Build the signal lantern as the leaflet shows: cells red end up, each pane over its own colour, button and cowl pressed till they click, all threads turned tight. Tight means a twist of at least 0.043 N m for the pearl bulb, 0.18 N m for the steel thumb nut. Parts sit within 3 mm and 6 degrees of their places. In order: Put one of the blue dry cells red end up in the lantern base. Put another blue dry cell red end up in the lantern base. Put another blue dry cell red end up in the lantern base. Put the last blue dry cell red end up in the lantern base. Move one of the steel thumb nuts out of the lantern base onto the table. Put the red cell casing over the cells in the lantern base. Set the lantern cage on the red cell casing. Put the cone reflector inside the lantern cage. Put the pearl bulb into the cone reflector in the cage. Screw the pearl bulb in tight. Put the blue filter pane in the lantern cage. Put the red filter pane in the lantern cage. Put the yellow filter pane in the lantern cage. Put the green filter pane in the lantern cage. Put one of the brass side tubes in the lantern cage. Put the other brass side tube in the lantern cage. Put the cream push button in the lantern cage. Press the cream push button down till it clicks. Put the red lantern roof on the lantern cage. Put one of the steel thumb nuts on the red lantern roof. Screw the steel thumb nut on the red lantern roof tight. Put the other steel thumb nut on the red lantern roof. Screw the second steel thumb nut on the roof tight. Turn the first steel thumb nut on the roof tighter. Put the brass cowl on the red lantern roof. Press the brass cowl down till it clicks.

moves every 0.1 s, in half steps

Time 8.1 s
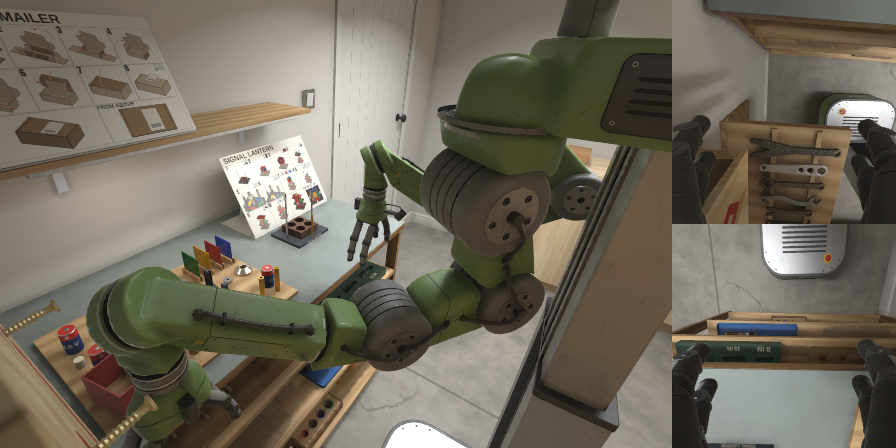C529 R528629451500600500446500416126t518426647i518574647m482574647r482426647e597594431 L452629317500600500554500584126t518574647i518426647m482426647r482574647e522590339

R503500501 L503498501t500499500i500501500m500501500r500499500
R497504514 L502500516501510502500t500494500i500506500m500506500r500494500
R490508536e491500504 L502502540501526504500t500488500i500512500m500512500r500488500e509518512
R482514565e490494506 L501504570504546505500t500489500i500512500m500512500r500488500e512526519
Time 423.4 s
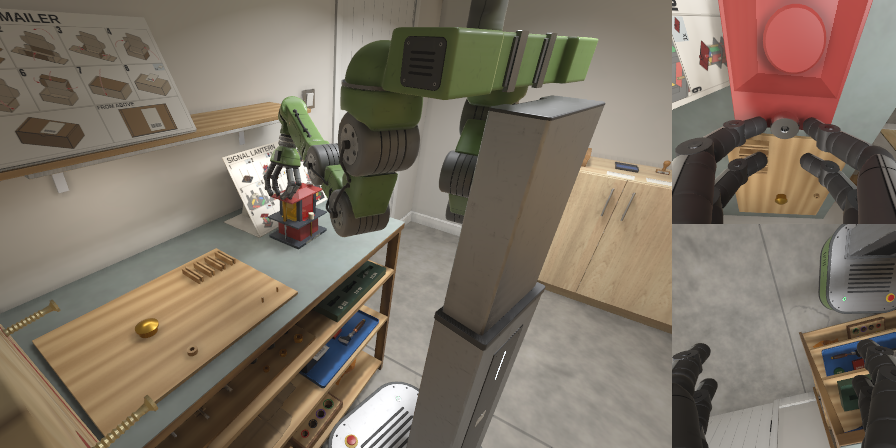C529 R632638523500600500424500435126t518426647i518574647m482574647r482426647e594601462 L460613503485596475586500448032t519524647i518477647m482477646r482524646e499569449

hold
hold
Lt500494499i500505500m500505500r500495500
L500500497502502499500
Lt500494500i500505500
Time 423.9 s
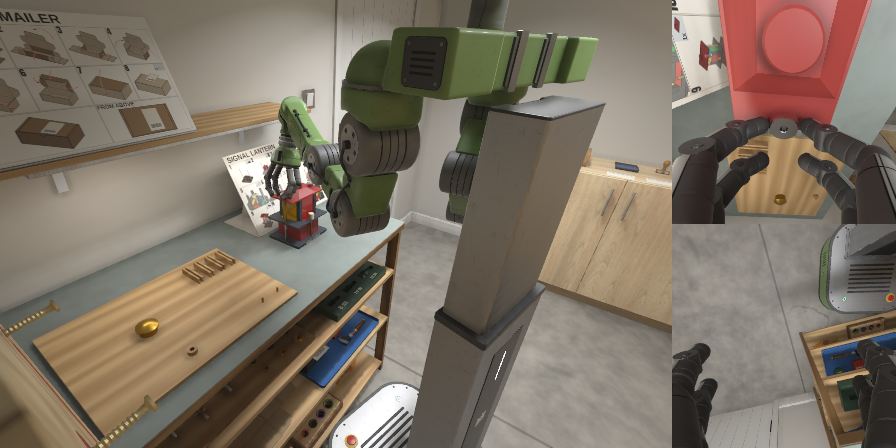C529 R632638523500600500424500435126t518426647i518574647m482574647r482426647e594601462 L460613503485596475585500448025t519520646i518480647m482480647r482521646e499569449

L500498497500502500500t500495500i500505500m500505500r500495500
L500498497500506500500t500499500i500502500m500501500r500499500
L499498498500510500500t500495497i500510496m500508497r500492497
L497500500501522502500t500490495i500517493m500514494r500486494
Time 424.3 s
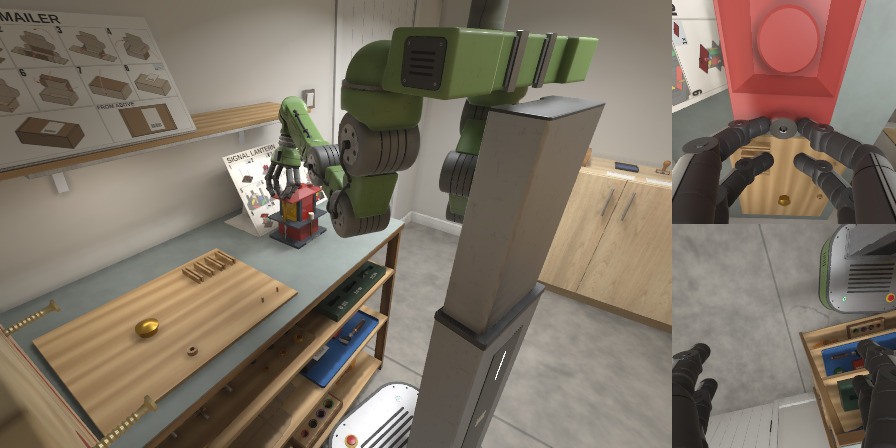C529 R632638523500600500424500435126t518426647i518574647m482574647r482426647e594601462 L460613503484596476583500444022t519518647i518481647m482484646r482517646e500570449

L497500500501540502500t500487494i500521491m500518492r500483492
L497498502500572500500i500519493m500512495r500488495
L495498506500598500500t500486495i500520492m500508497r500492497e518526468
L496498508500612500500e518526458
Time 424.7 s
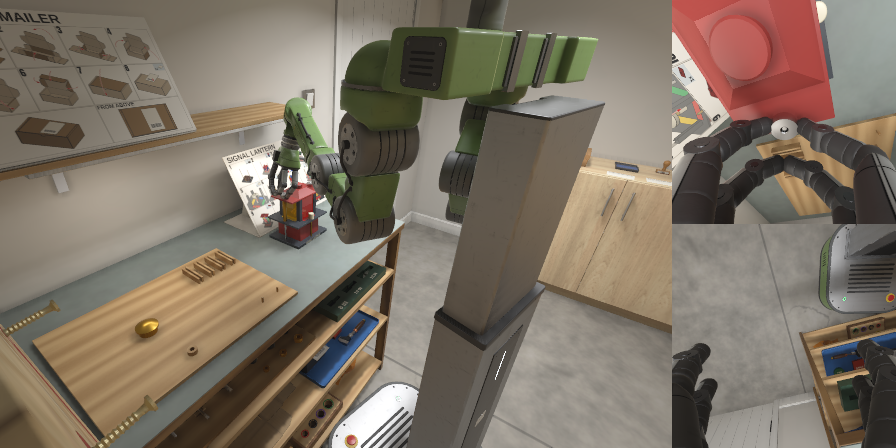C529 R632638523500600500424500434126t518426647i518574647m482574647r482426647e594601462 L459613504475596486549500413019t519517646i518483646m482494642r482506642e502574444

L497498510500614500500
L500498510500614500500
Re500498500 L503498510500614500500e502538466
L504498509500614500500
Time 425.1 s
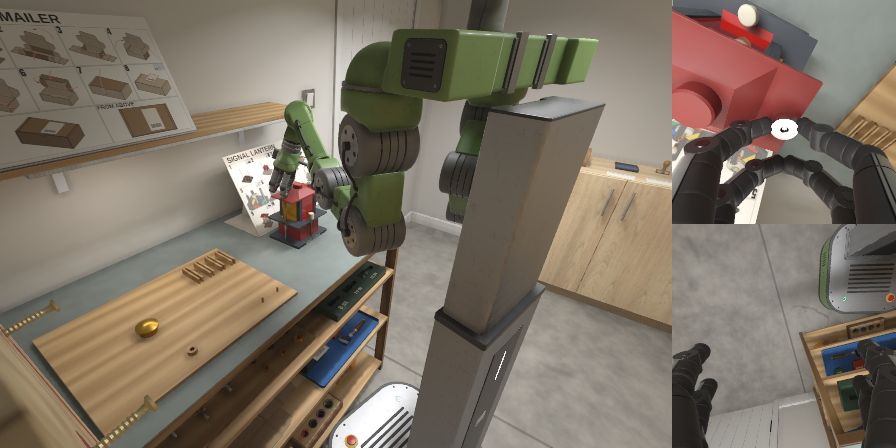C529 R632638523500600500424500435126t518426647i518574647m482574647r482426647e594601462 L458613508472596508470500405019t519518646i518483646m482494642r482506642e505580436

L507498510500614500500
L509498508500616500500
L511498504502616499500
L512498503502616499500
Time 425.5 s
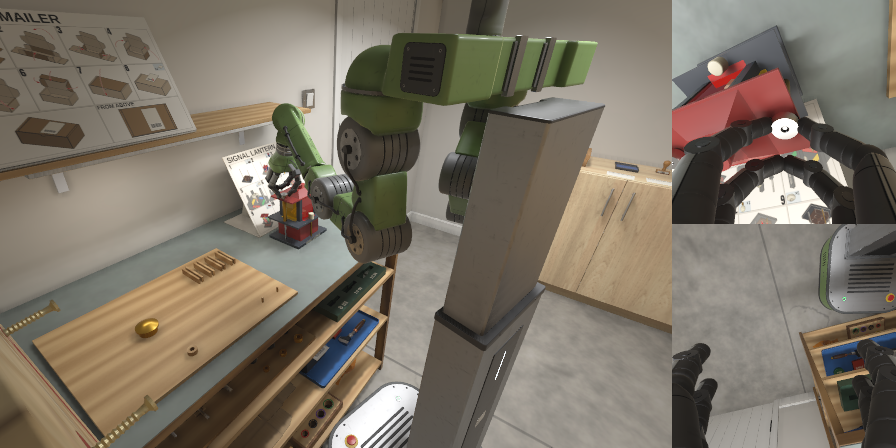C529 R632638523500600500424500435126t518426647i518574647m482574647r482426647e594601462 L460613510488596526410500457019t519518646i518483646m482494642r482506642e503582431

L513500500500614500500
L514498499500614500500
L513498497500614500500
L512498493501616502500
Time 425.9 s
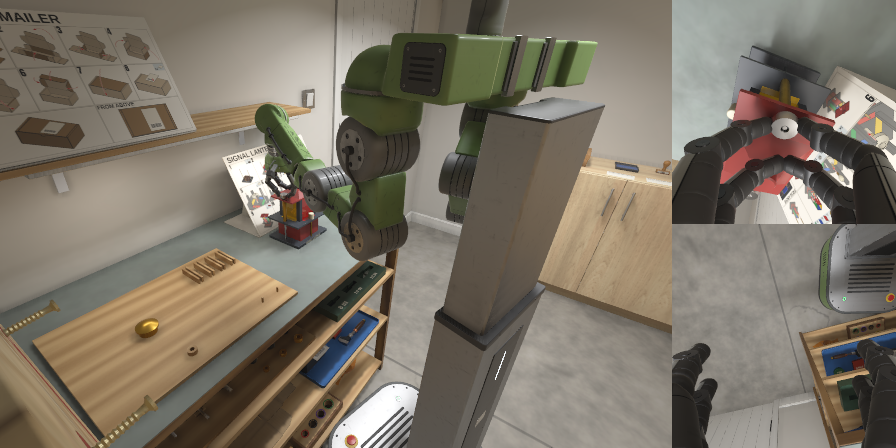C529 R632638523500600500424500435126t518426647i518574647m482574647r482426647e594601462 L464613510511596527406500535019t519517646i518483646m482494642r482506642e498577433

L511498491501616502500
L510500490500616500500
L509500488500612500500
L506498488500594500500
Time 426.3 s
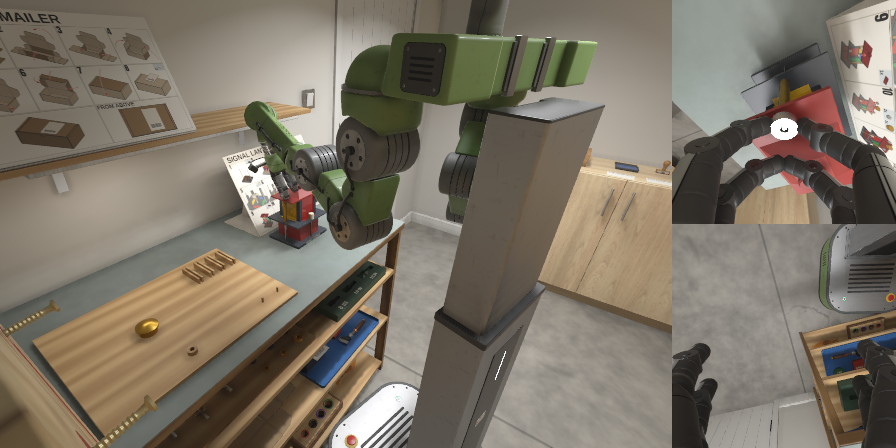C529 R632638523500600500424500435126t518426647i518574647m482574647r482426647e594601462 L466613508527596511461500592019t519517646i518483646m482494642r482506642e493566439

L504498492500568500500
L504498495502538499500
hold
hold
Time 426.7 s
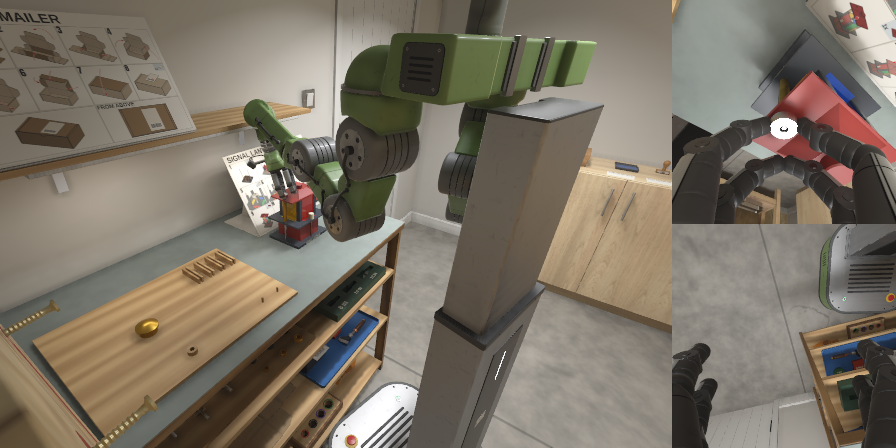C529 R632638523500600500424500434126t518426647i518574647m482574647r482426647e594601462 L466613507530595502492500600019t519517646i518482646m482494642r482506642e491564442

L503498498501500502500
hold
hold
Lt499490496i501515494m500505498r500495498
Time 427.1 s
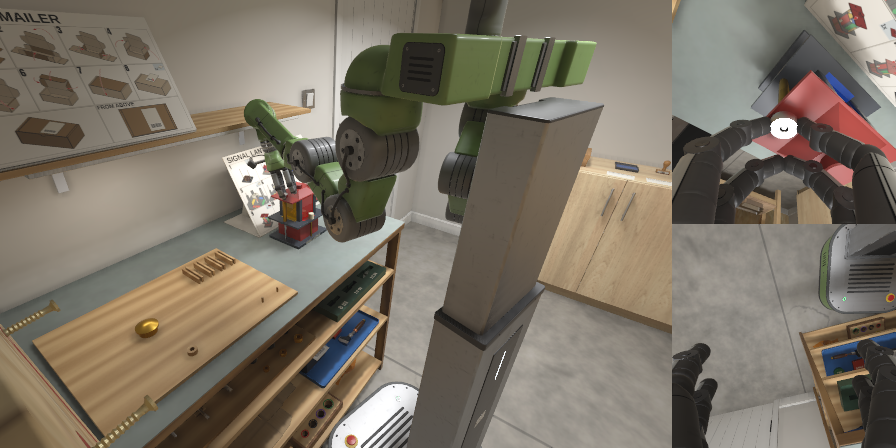C529 R632638523500600500424500435126t518426647i518574647m482574647r482426647e594601462 L466613507529596503493500600019t519517646i518482646m482494642r482506642e491564442

L502498499500496500500t500497499i500505498m500502499r500498499e498510504
L502496499500484500500t500501500i500499500m500499500r500501500
L501494502500464500500t500501500i500499500m500499500r500501500
L499492506500432500500t500502500i500499500m500498500r500502500
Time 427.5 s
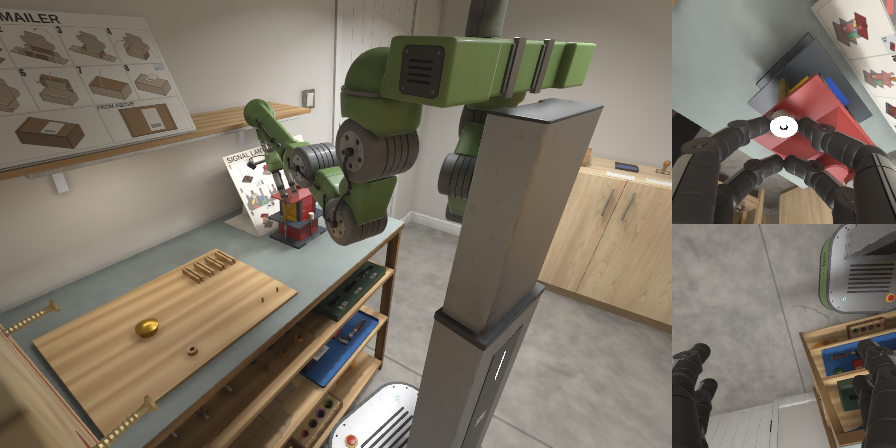C529 R632638523500600500424500435126t518426647i518574647m482574647r482426647e594601462 L466612508528596507475500597023t519519646i518480647m482493643r482508642e492567441

L498494507500402500500t500502500i500498500m500498500r500502500
L495498506500386500500t500505500i500496500m500492501r500508501
L491500504500382500500m500489503r500511503
L491500504500384500500t500502500i500498500m500488503r500511503
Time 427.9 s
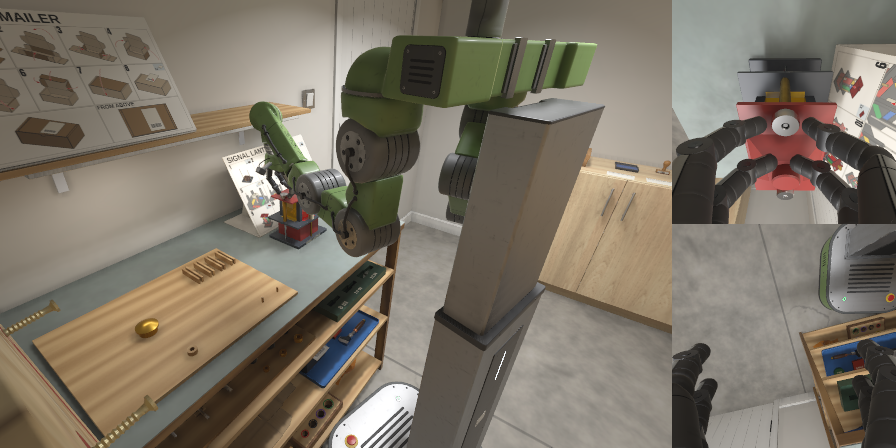C529 R632638523500600500424500435126t518426647i518574647m482574647r482426647e594601462 L464612510514596525414500550032t519524646i518476647m482485644r482516644e495582436

L490498503500384500500m500491503r500508503
L488498501500382500500r500505502
L489498499500382500500m500497501r500503501
L489498496502382499500m500498500r500502500
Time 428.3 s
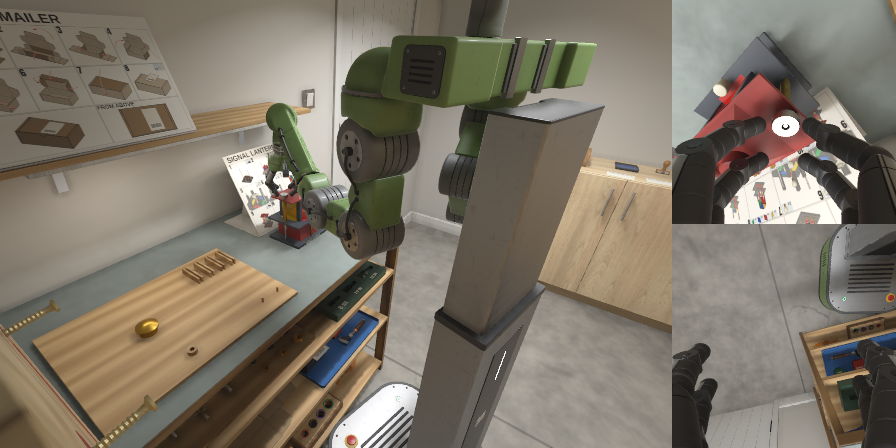C529 R632638523500600500424500435126t518426647i518574647m482574647r482426647e594601462 L461612510491596528405500470031t519523647i518476647m482478646r482522646e499591435

L490498493502384499500
L491498492500384500500m500499500r500501500
L493498490500384500500
L496500488500382500500
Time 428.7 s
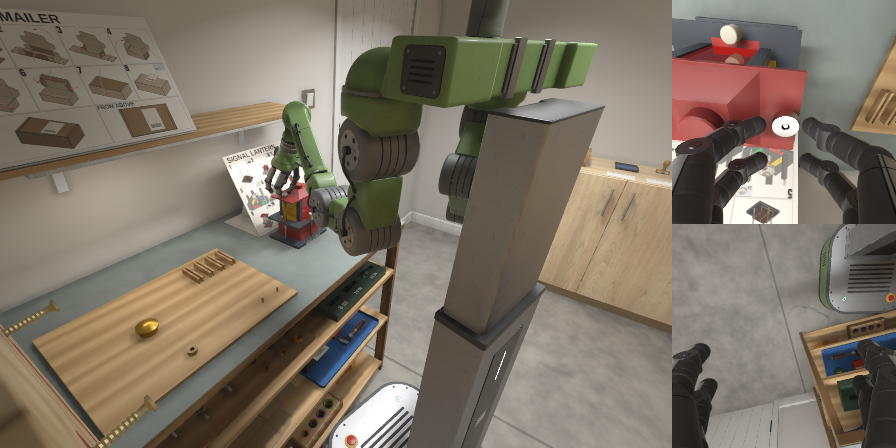C529 R632638523500600500424500435126t518426647i518574647m482574647r482426647e594601462 L459612508474596513457500409031t519523647i518476647m482477646r482523646e502593439

L497498487500382500500
L499498486500384500500
L501498484500384500500
L503500485500384500500
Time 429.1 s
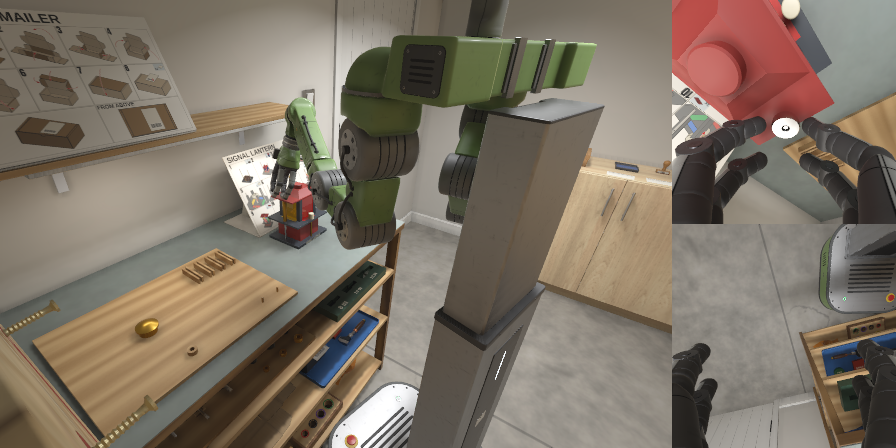C529 R632638523500600500424500435126t518426647i518574647m482574647r482426647e594601462 L459612505473596489539500408031t519523647i518476647m482477646r482523646e502584445

L505500486500388500500
Re500502500 L506504488500406500500e487426515
L506506491500432500500
L504504495500462500500
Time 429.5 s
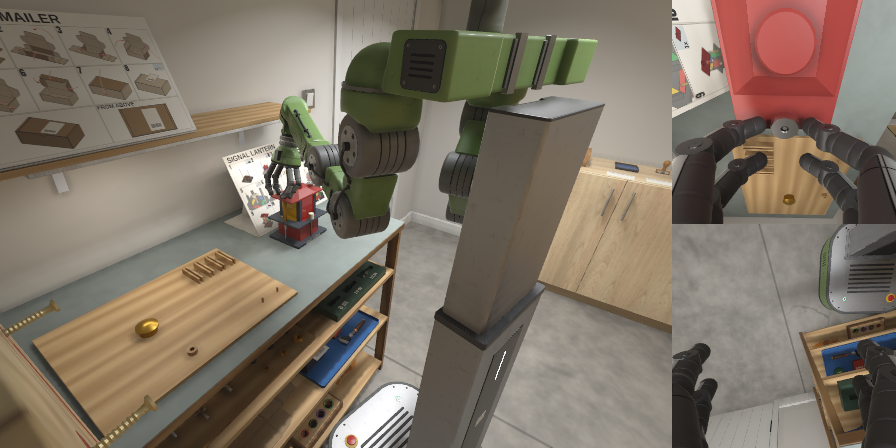C529 R632638523500600500424500434126t518426647i518574647m482574647r482426647e594601462 L460613503484596475584500446031t519523647i518476647m482477646r482523646e500569449

hold
hold
hold
hold
L499498496t500495500i500506500m500504500r500496500
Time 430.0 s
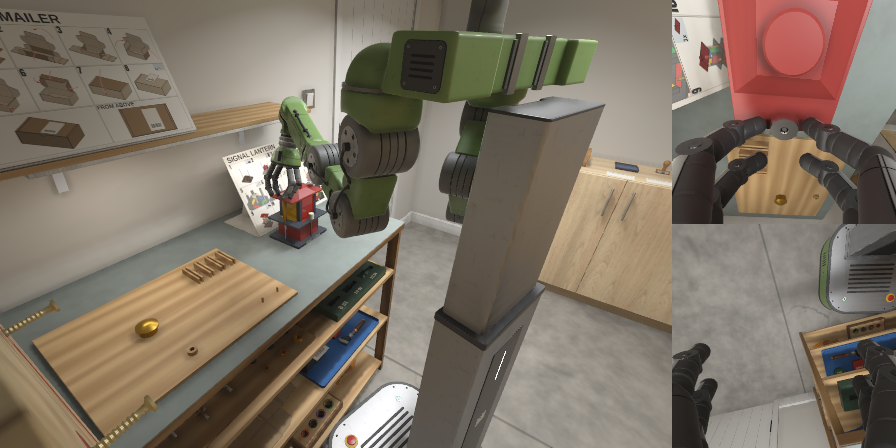C529 R632638523500600500424500435126t518426647i518574647m482574647r482426647e594602462 L460613503485596475585500448031t519523647i518476647m482477646r482523646e499569449

L500498493
L501498494502502499500t500495500i500506500m500505500r500495500
L499500496t500495500i500505499m500505500r500495500
L499500498500506500500t499500500i500501499m500505500r500495500
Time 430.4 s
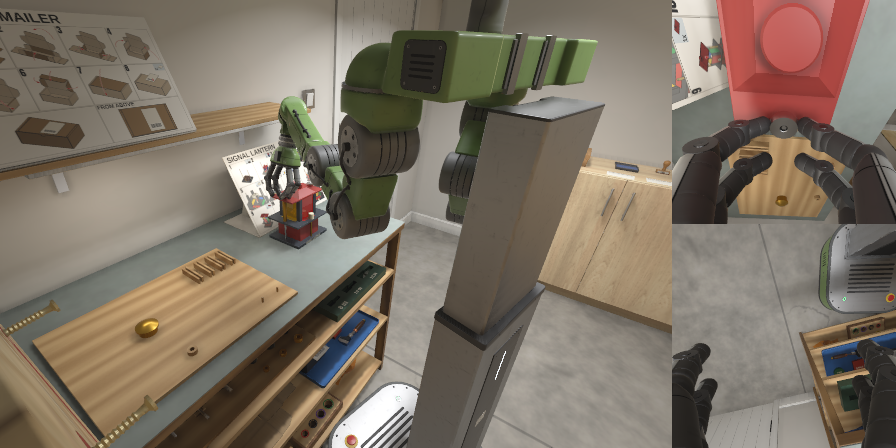C529 R632638523500600500424500435126t518426647i518574647m482574647r482426647e594602462 L460613503485596476585500447022t519518647i518481647m482482646r482517646e499569449

L499500498500510500500t499495498i500509497m500505498r500495498
L499500498501524502500t500490496i500516494m500511495r500489495
L497498500501540502500t500485494i500522491m500516492r500484492
L497498502500570500500i500520492m500513494r500487494
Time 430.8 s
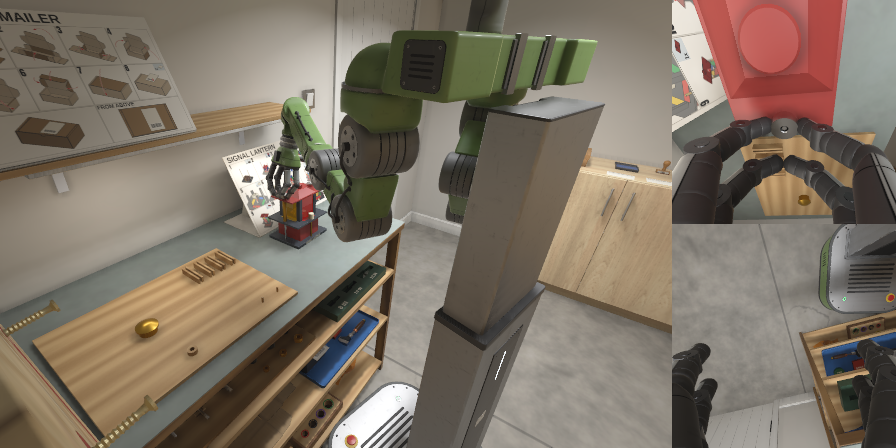C529 R632638523500600500424500435126t518426647i518574647m482574647r482426647e594602462 L459613503479596480571500430019t519517646i518482646m482494642r482506642e501572447

L494498505500598500500t500485495i500521492m500509497r500491497
L496498508500612500500m500507498r500493498e518530458
L497498510500614500500e514528459
Re500500500 L500498510500614500500e508538464
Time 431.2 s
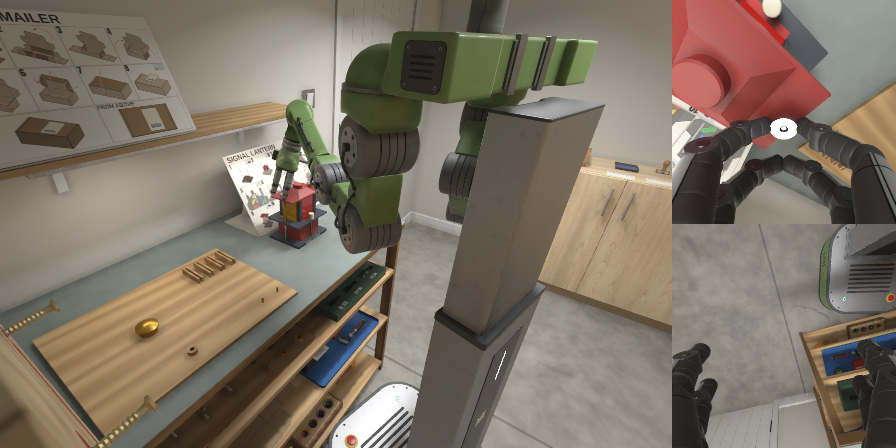C529 R632638523500600500424500435126t518426647i518574647m482574647r482426647e594602462 L458613506471596500500500400019t519517647i518482647m482494642r482506642e504578440

L503498510500614500500t500488495i500519493m500505498r500496498
L504500509500614500500t500489496i500517494m500502499r500498499
L506498508500614500500t500491497i500515495m500501500r500499500
L509498506501614502500i500514495m500500499r500499500
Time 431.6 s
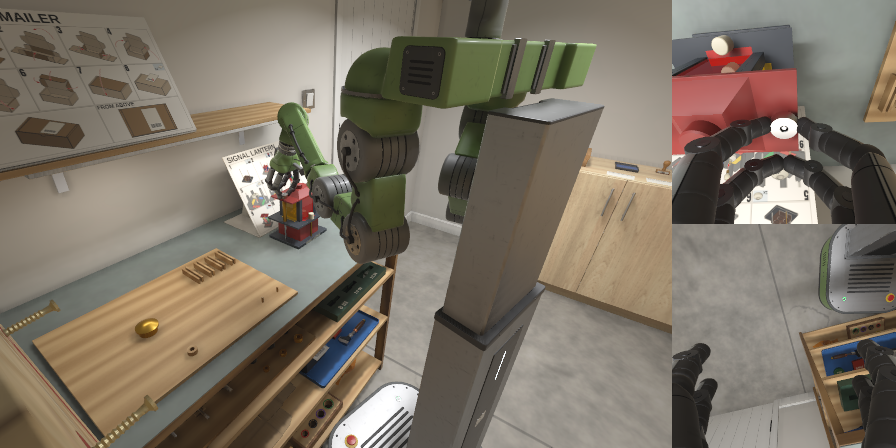C529 R632638523500600500424500435126t518426647i518574647m482574647r482426647e594601462 L459613509480596521428500431019t519517647i518482647m482493643r482507643e504583433

L511500504500616500500i500513495m500499500r500501500
L512500503500616500500t500492497i500512496
L513500500500614500500r500501500
L513500497500614500500
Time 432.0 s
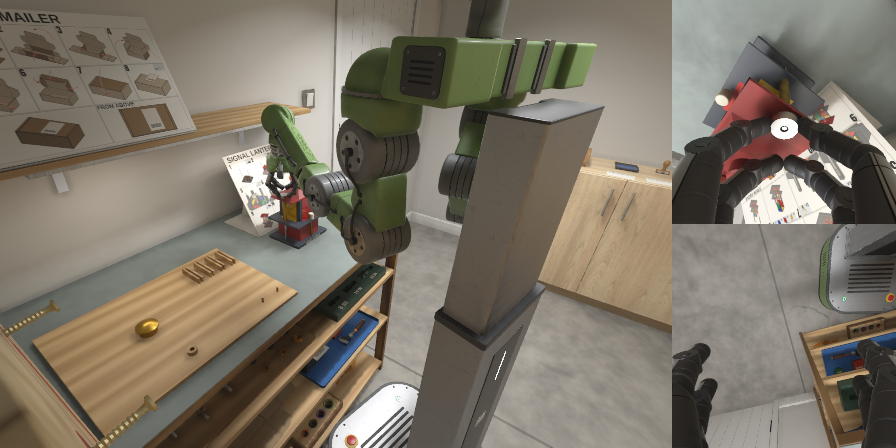C529 R632638523500600500424500435126t518426647i518574647m482574647r482426647e594602462 L462613510501596529400500506020t519518647i518482647m482492643r482508643e501581431

L514500495500616500500t500490496i500514495m500502500r500498500
L512500493500616500500m500503499r500497499
L511500491500616500500t499489496i500515495
L509498488502614499500
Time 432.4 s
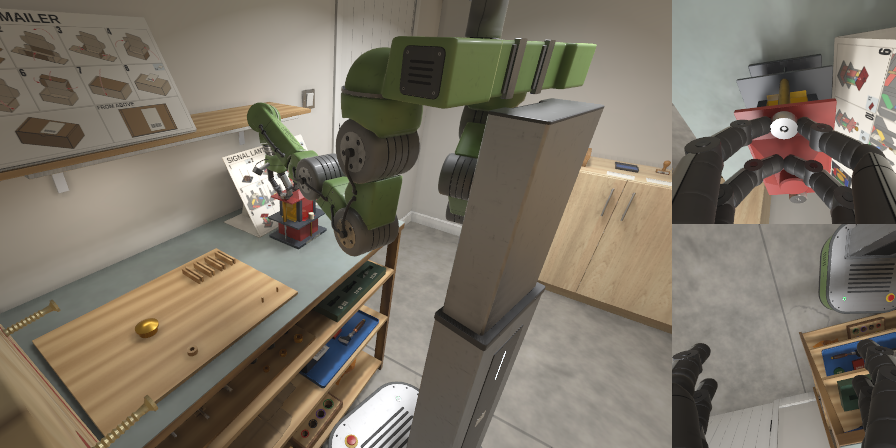C529 R632638523500600500424500435126t518426647i518574647m482574647r482426647e594602462 L465613509522596518436500577019t519517647i518482647m482493643r482507643e495572435

L507498487503612500500t499490496i500514495
L506500488501594502500
L504498489501568502500m500501500r500499500
L502498493500538500500
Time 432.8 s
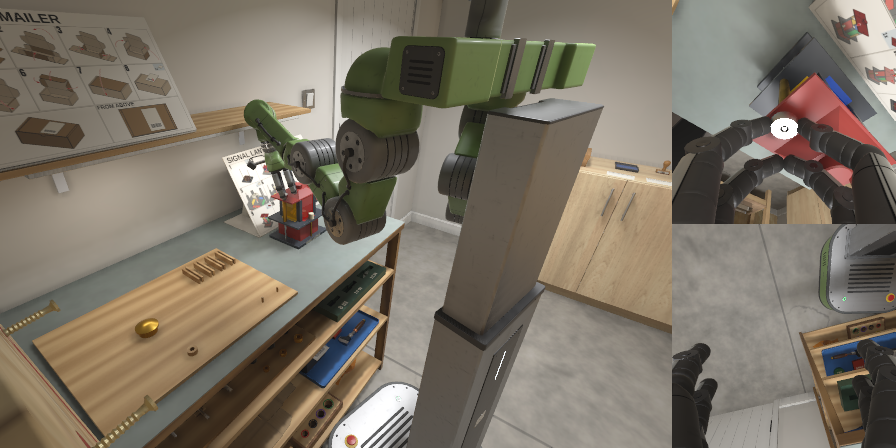C529 R632638523500600500424500435126t518426647i518574647m482574647r482426647e594602462 L466613507529596503489500599019t518518647i518482647m482493643r482507643e492565441

hold
hold
hold
Lt500492497i499511496
L500498497500496500500t500497499i500504499m500501500r500499500e498512501
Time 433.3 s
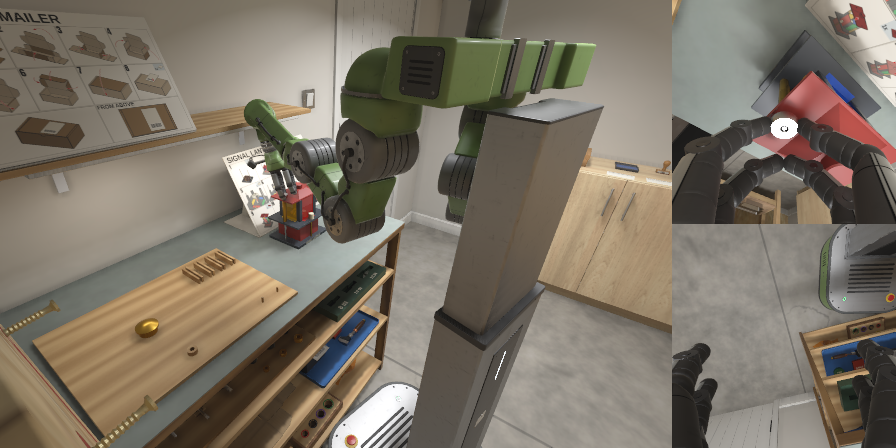C529 R632638523500600500424500435126t518426647i518574647m482574647r482426647e594602462 L466613507529596502492500600019t518518647i518482647m482493643r482507643e491565442

L502496499500484500500t500501500i500499500m500499500r500501500
L500494500500466500500t500501500i500499500
L498494504500432500500t500502500i500498500m500498500r500502500
L498494507500402500500t500502500i500498500m500497500r500503500
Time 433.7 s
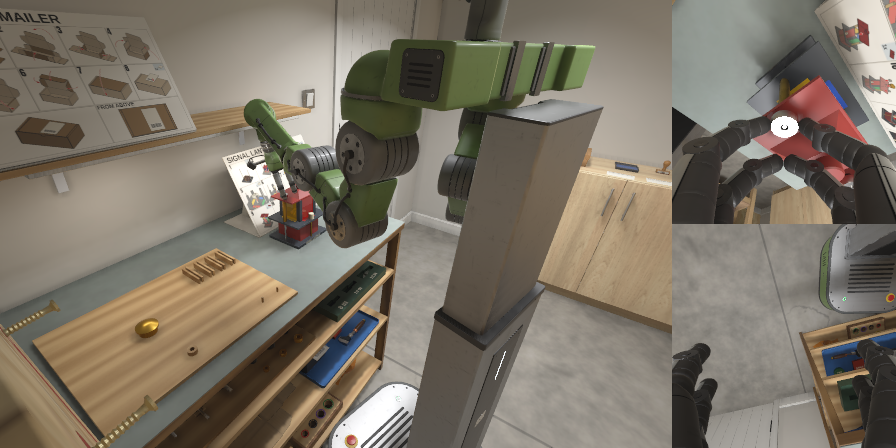C529 R632638523500600500424500435126t518426647i518574647m482574647r482426647e594602462 L466612508527596509467500595024t518520647i518480647m482492643r482508643e492571440

L495496506500386500500t500504500i500496500m500492501r500508501
L492498506500384500500i500496499m500489502r500511502
L491500504502384499500i500498499m500489502r500511502
L490500503502382499500m500492502r500508502
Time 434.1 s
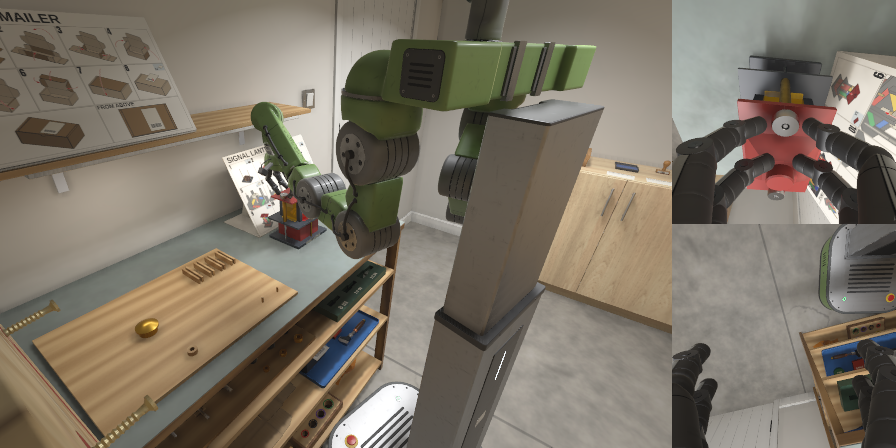C529 R632638523500600500424500435126t518426647i518574647m482574647r482426647e594602462 L464612510512596526409500542032t518524647i518476647m482482645r482518645e496586436

L488498501500382500500m500495502
L489496499500382500500m500497501r500503501
L489498496500384500500
L490498493500384500500
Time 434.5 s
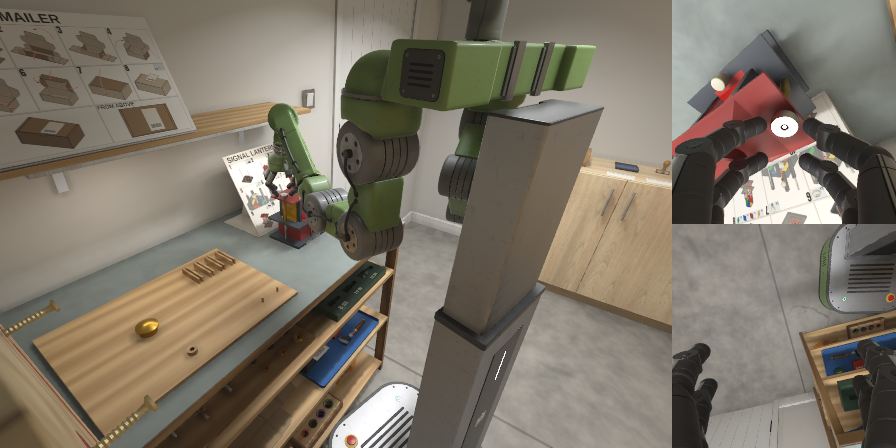C529 R632638523500600500424500435126t518426647i518574647m482574647r482426647e594602462 L461612510489596527408500460032t518524647i518477646m482477646r482523646e500594436

L491498492500382500500
L493498490500382500500e513480520
L496500488500384500500
L497498487500384500500
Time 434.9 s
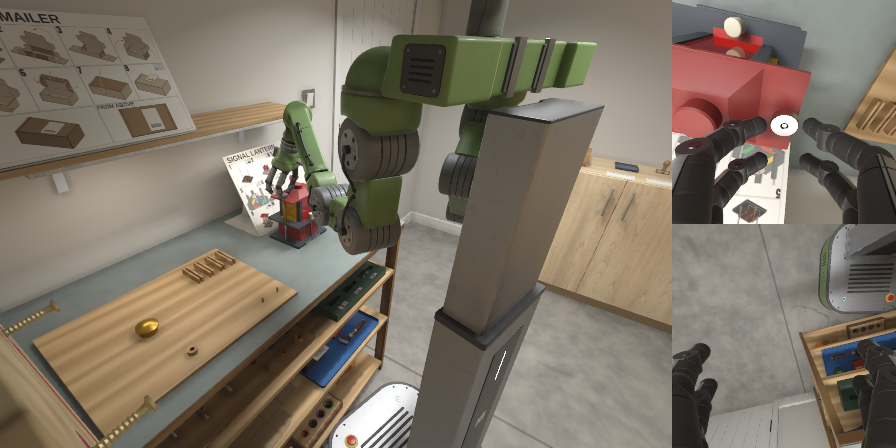C529 R632638524500600500424500435126t518426647i518574647m482574647r482426647e594601462 L459612508473596510467500405032t518524647i518477646m482477646r482523646e502591441

L499500486500384500500
L500496487500384500500
L505498486500384500500
L506500485500388500500
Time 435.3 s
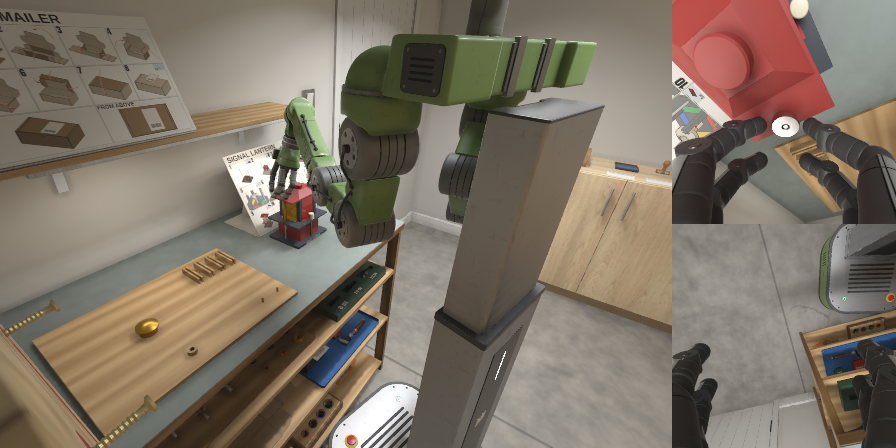C529 R632638523500600500424500435126t518426647i518574647m482574647r482426647e594601462 L459612505475596486547500412032t518524647i518477646m482477646r482523646e502579446

L506504488501406502500
L506506491500430500500
L502504493500462500500
L502500496
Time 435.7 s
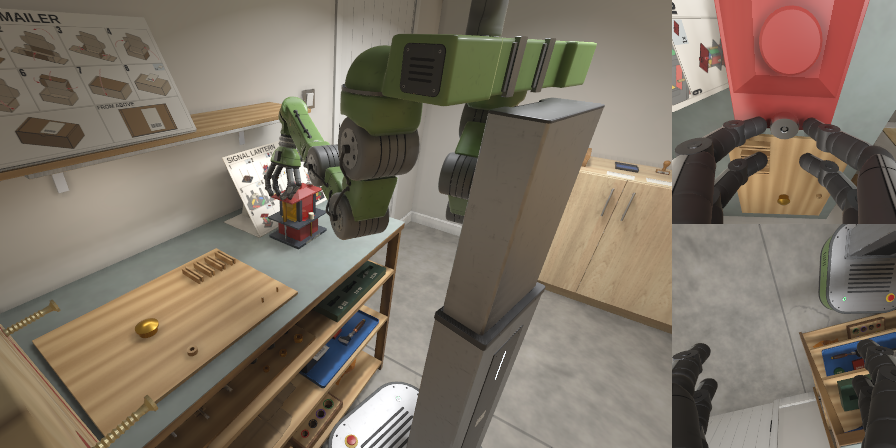C529 R632638523500600500424500435126t518426647i518574647m482574647r482426647e594601462 L460613503485596475585500447032t518524647i518477646m482477646r482523646e499570449

hold
hold
Lt500496499i500502500m500502500r500498500
Lt500494499i500505500m500504500r500496500
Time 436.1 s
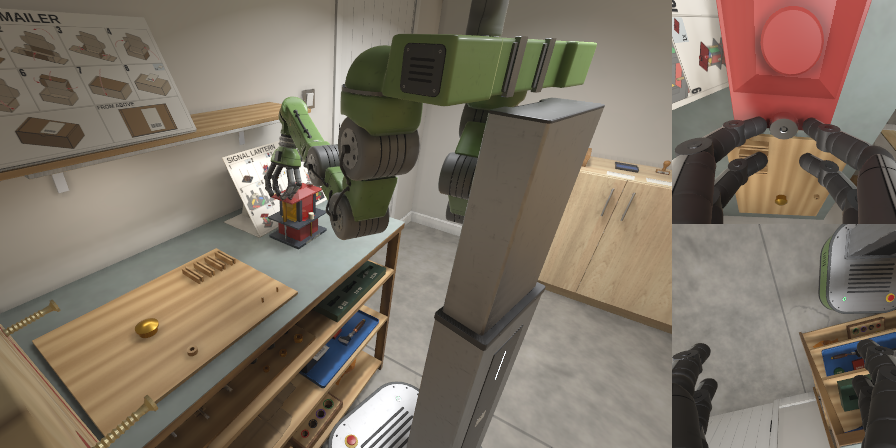C529 R632638523500600500424500435126t518426647i518574647m482574647r482426647e594601462 L460613503485596475585500447031t518523647i518477646m482477646r482523646e499570449

Lt500494500m500504500r500496500
L500498497502502499500t500496500i500505500m500504500r500496500
L500498497502506499500t500501500i500501500m500504500r500496500
L499498498500510500500t500499500m500502500r500499500
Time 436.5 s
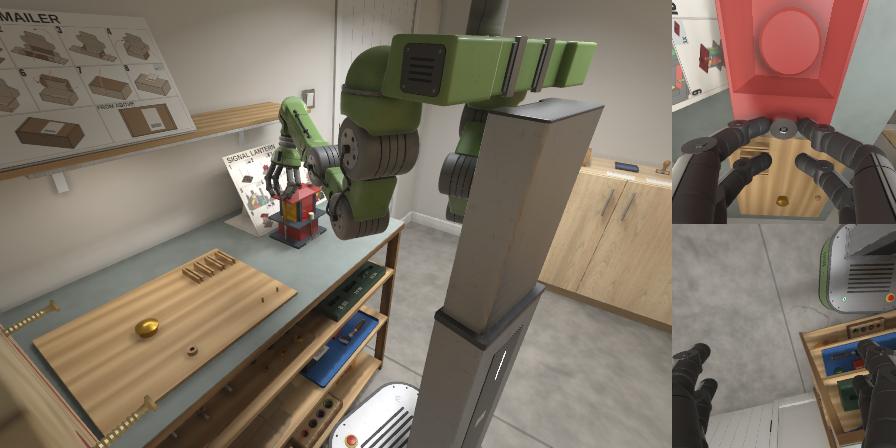C529 R632638523500600500424500435126t518426647i518574647m482574647r482426647e594601462 L460613503485596476584500446023t518519647i518480647m482482646r482518646e499570449

L497500500500522500500t500494498i500508497m500506498r500494498
L497500500500540500500t500488496i500516494m500513495r500487495
L496500501500570500500t500484494i500520492m500517492r500482492e517522477
L494498505501598502500t500486494m500513494
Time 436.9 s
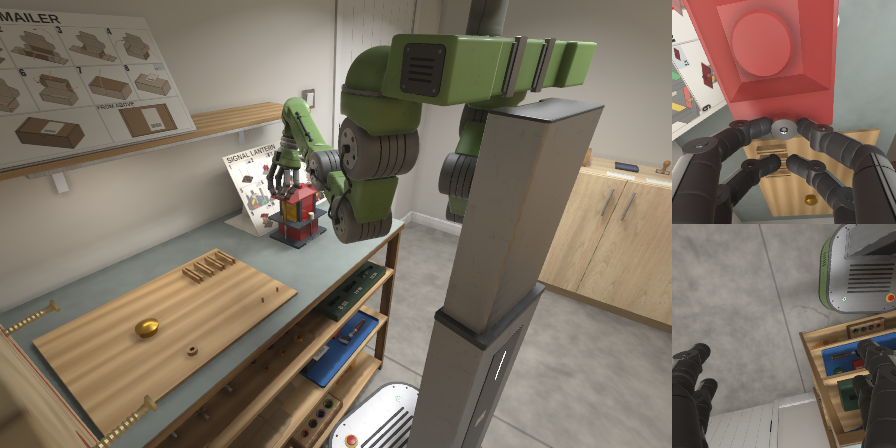C529 R632638523500600500424500435126t518426647i518574647m482574647r482426647e594601462 L459613504478596481565500424019t518517646i518482646m482493642r482507642e501573446

L496498508501612502500t500485495i500520492m500508497r500492497
L497498510500614500500
Re500498500 L499498511500614500500e508540464
L500498510500614500500
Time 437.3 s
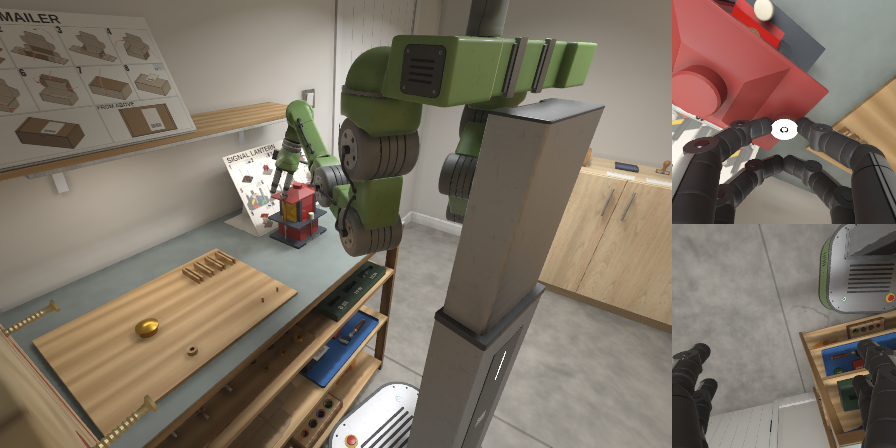C529 R632638523500600500424500435126t518426647i518574647m482574647r482426647e594601462 L458613507471596503490500400019t519517647i518483646m482494642r482506642e504580438

L504498509500614500500t500486494i500518493m500505497r500494497
L507498510500614500500t500487495i500517494m500504498r500496498
L509500508501614502500t500488496i500515495m500503499r500497499
L511500504503614500500m500503499
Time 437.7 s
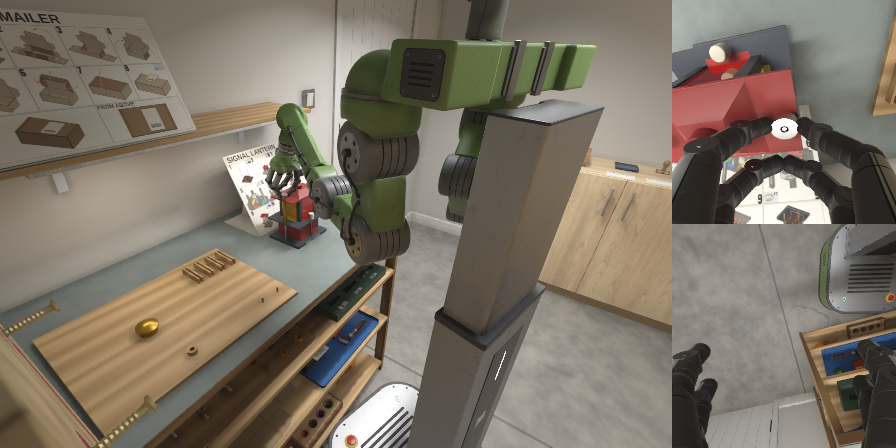C529 R632638523500600500424500435126t518426647i518574647m482574647r482426647e594601462 L460613509482596523421500439019t519517647i518483646m482494642r482506642e504583432

L512498503500616500500t499489495m500502499r500498499
L514500502500616500500t499489496i500514495m500502499r500498499
L514500499500616500500t499490496i500513495m500501500r500499500
L513498497500614500500
